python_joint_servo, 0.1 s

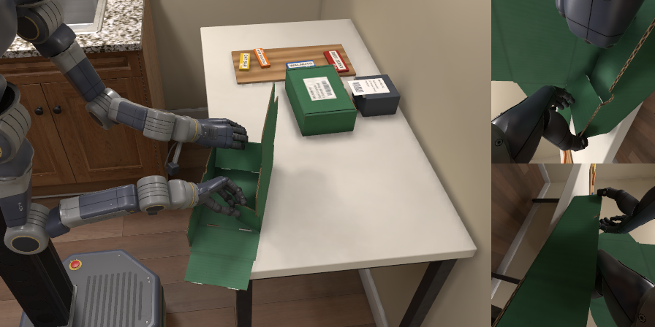R joints 8 -2 -9 104 24 -44 -90, 526 -167 39, 71 -31 -63, 43 90 4, 0, tips 10 40 124, 21 53 126, 4 52 124, -13 51 122, -28 49 109. L joints -19 27 -32 86 -40 -87 15, 521 34 83, 28 60 -75, -95 30 -11, 73, tips 15 -2 124, 22 -90 125, 2 -90 125, -12 -90 122, -27 -91 109. Torso joints 655. Base. Camera 456 -930 973, 9 70 -71, 99 -12 0
right.servo_j([0.148, -0.036, -0.149, 1.808, 0.426, -0.774, -1.568])
right.gripper.move(0.000)
right.move_thumb(0.010, 0.040, 0.124)
right.move_index(0.021, 0.053, 0.126)
right.move_middle(0.004, 0.052, 0.124)
right.move_ring(-0.013, 0.051, 0.122)
right.move_little(-0.028, 0.049, 0.109)
left.servo_j([-0.327, 0.466, -0.566, 1.508, -0.692, -1.522, 0.261])
left.gripper.move(0.073)
left.move_thumb(0.015, -0.002, 0.124)
left.move_index(0.022, -0.090, 0.125)
left.move_middle(0.002, -0.090, 0.125)
left.move_ring(-0.012, -0.090, 0.122)
left.move_little(-0.027, -0.091, 0.109)
torso.move(0.655)
base.move(0.000, 0.000, 0.000)

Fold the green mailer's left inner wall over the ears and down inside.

right.servo_j([0.147, -0.032, -0.152, 1.796, 0.431, -0.788, -1.569])
right.move_thumb(0.016, 0.069, 0.110)
right.move_index(0.019, 0.030, 0.114)
right.move_middle(0.004, 0.047, 0.122)
right.move_ring(-0.013, 0.049, 0.121)
left.servo_j([-0.317, 0.440, -0.574, 1.517, -0.713, -1.492, 0.284])
left.gripper.move(0.072)
left.move_thumb(0.015, -0.004, 0.124)
left.move_index(0.022, -0.092, 0.125)
left.move_middle(0.007, -0.089, 0.125)
left.move_little(-0.027, -0.092, 0.109)
